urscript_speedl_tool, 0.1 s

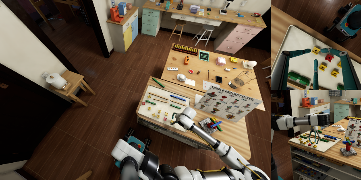R 379 944 159, 0 100 -1, -92 0 38, 42, tips 0 -28 199, 24 13 199, -24 14 200. Base. Camera 1006, 0 88 48, 100 1 0

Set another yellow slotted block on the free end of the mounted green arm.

speedl(in_tool([-0.002, 0.000, 0.042, 0.00, 0.00, 0.00]), a=5)
rq_move(193)
set_thumb([0.000, 0.000, 0.000])
set_index([0.000, 0.000, 0.000])
set_middle([0.000, 0.000, 0.000])
set_base([0.000, 0.000, 0.00])
